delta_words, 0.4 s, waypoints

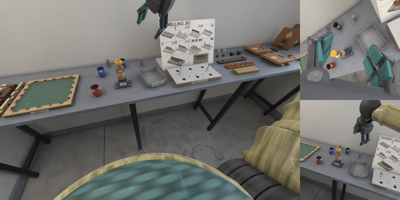R 2 130 537, -30 80 52, 79 51 -34, 78. Camera 453, 0 74 68, 100 0 0

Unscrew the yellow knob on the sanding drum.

R left 83 down 50 away 4 tipnear 22 cw 21 close 9
